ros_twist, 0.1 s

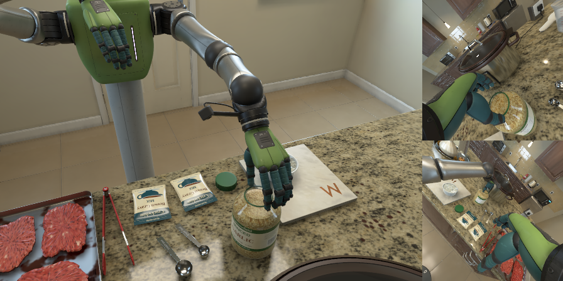R 462 0 375, 0 0 -100, 93 36 0, 96, tips 15 -12 123, 21 106 124, 4 106 125, -13 107 122, -28 104 102. L 849 249 187, 16 0 -99, -98 -6 -16, 75, tips 15 -3 125, 21 -92 126, 4 -93 125, -12 -95 122, -28 -96 107. Camera 1279 10 693, -76 23 -61, 29 96 0

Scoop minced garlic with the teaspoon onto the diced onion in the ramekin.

right_twist: {linear: {x: 0.000, y: 0.001, z: 0.000}, angular: {x: 0.00, y: 0.00, z: 0.00}}
right_gripper: {position: 0.096}
right_thumb: {thumb_x: 0.000, thumb_y: 0.000, thumb_z: 0.000}
right_index: {index_x: 0.000, index_y: 0.000, index_z: 0.000}
right_middle: {middle_x: 0.000, middle_y: 0.000, middle_z: 0.000}
right_ring: {ring_x: 0.000, ring_y: 0.000, ring_z: 0.000}
right_little: {little_x: 0.000, little_y: 0.000, little_z: 0.000}
left_twist: {linear: {x: 0.003, y: 0.004, z: -0.023}, angular: {x: -0.02, y: -0.02, z: 0.00}}
left_gripper: {position: 0.083}
left_thumb: {thumb_x: 0.000, thumb_y: 0.000, thumb_z: 0.000}
left_index: {index_x: 0.000, index_y: 0.000, index_z: 0.000}
left_middle: {middle_x: 0.000, middle_y: 0.000, middle_z: 0.000}
left_ring: {ring_x: 0.000, ring_y: 0.000, ring_z: 0.000}
left_little: {little_x: 0.000, little_y: 0.000, little_z: 0.000}
